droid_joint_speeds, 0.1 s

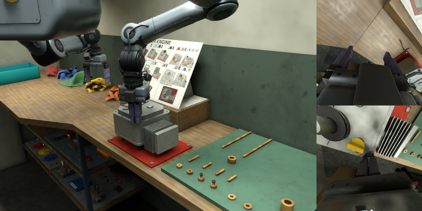R joints 75 26 -113 118 -69 -25 -1, 297 -104 146, 0 0 -100, 1 -100 0, 8. L joints 41 -7 26 57 -81 -112 64, 590 230 193, 0 0 -100, 0 -100 0, 94. Torso joints 658. Base. Camera -512 -499 521, 88 34 -34, 34 -94 -4

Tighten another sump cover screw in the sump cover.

[-0.09, 0.01, 0.10, -0.02, -0.09, -0.04, 0.85, 1.00, 0.00, 0.00, 0.00, 0.00, 0.00, 0.00, 0.00, 0.00, 0.000, 0.000, 0.000, 0.00]
